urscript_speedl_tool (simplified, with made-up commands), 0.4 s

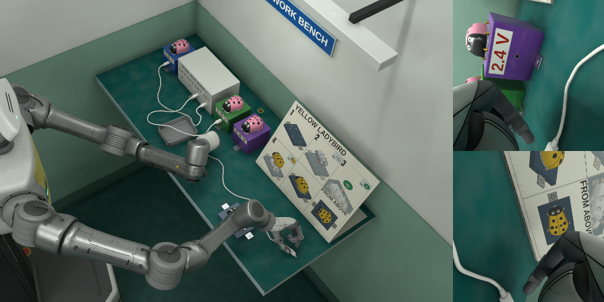R 316 1624 829, 39 77 -51, 80 -1 61, 11, tips 15 32 134, 16 70 135, 7 47 80, -11 43 71. L -2 1623 1251, -39 76 52, -80 0 -60, 11, tips 15 -31 134, 17 -70 136, 7 -47 80, -11 -44 71. Base. Camera 1661, 5 80 60, 100 -6 0

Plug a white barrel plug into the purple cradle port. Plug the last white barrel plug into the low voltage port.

right: speedl(in_tool([0.030, 0.002, 0.030, 0.01, -0.02, 0.00]), a=5)
right: rq_move(229)
right: set_thumb([0.000, 0.000, 0.000])
right: set_index([0.000, 0.000, 0.000])
right: set_middle([0.000, 0.000, 0.000])
right: set_ring([0.000, 0.000, 0.000])
left: speedl(in_tool([0.029, -0.001, 0.034, 0.00, 0.00, -0.03]), a=5)
left: rq_move(228)
left: set_thumb([0.000, 0.000, 0.000])
left: set_index([0.000, 0.000, 0.000])
left: set_middle([0.000, 0.000, 0.000])
left: set_ring([0.000, 0.000, 0.000])
set_base([0.000, 0.000, 0.000])
